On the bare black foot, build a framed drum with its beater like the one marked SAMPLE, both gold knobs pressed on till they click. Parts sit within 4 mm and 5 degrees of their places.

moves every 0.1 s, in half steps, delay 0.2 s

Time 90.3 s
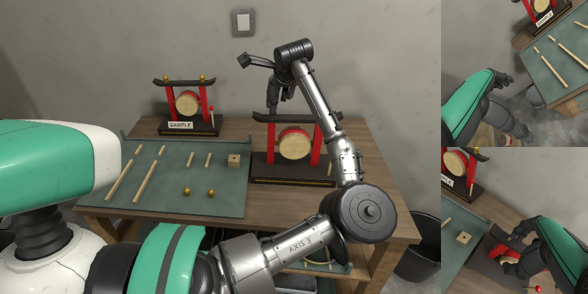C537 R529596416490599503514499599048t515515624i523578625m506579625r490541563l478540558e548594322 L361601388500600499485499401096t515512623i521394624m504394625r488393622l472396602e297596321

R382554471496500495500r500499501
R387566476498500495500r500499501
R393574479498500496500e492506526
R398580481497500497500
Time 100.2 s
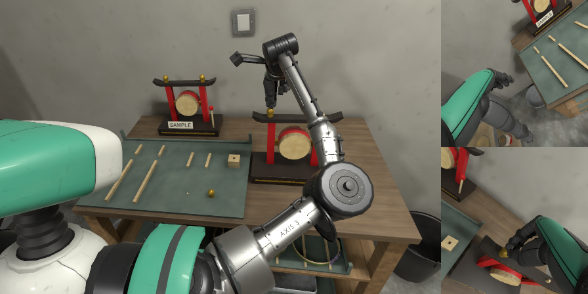C537 R530598427501600501515499599000t515543624i524550625m506552625r491540565l479539559e543592332 L361601388500600499485499401096t515512623i521394624m504394625r488393622l472396602e297597321

R504524500t502511496i499492497
Rt501505498i499495498m500498499r500500497l500500498
R505522502r499501498
Ri498495498
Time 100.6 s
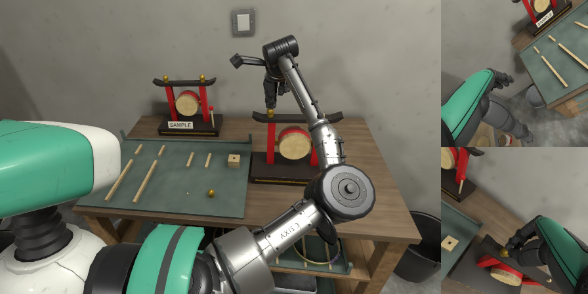C537 R530598427501600502515498599000t515544624i524550625m506551624r491540562l479540556e544593331 L360601387500600499485499401096t515512623i521394624m504394625r488393622l472396602e297597321

hold
R503518503r500501501l500500501
R502504504t500497501i500503501m500505501r500500502
R499488503t500483502i500516502m501515501r500500504l500500503
R498476501t500476501i500524501m500520501r500499505l500500503
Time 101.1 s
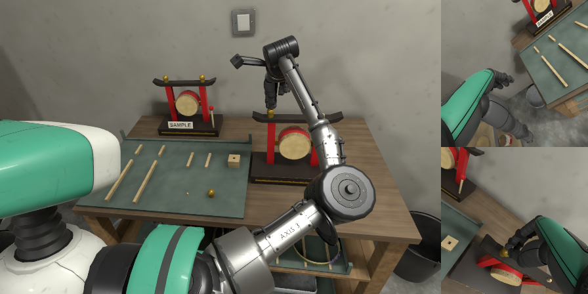C537 R530598427501600502515498599000t515543623i525550625m507551624r490541560l479540554e544593331 L360601387500600499485499401096t515512623i521394624m504394625r488393622l472396602e297597321

R493470494t500476500i499523499m500521500l500500503
R467472475i499515498m499514500r500500502e501486493
R439482455i499507499r500500501e508490479 Le499494494
R417502440l500499501
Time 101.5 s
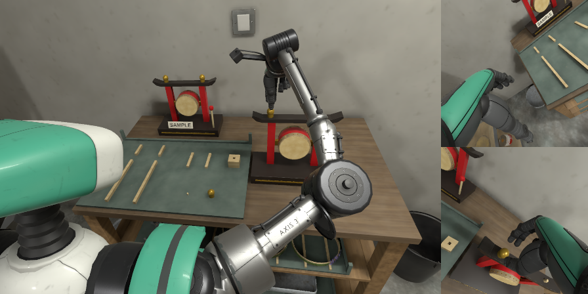C537 R530595427501600501516499599035t515522625i525571626m507571625r490540565l478540558e543591333 L361601388500600499485499401096t515512623i521394624m504394625r488393622l472396602e297597322

R405522437
R405550443
R411568452496500502500l501500500
R419586459
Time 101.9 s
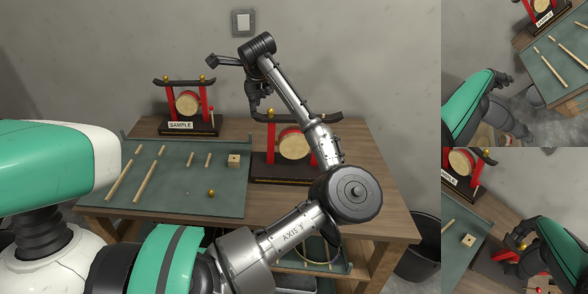C537 R513595416501600502515498599048t515515624i524578625m506578625r490540566l478539559e545591328 L361601388500600499485499401096t515512623i521394624m504394625r488393622l472396602e297596321

R427594462e509518485
R432600464
R437602466
R443602470
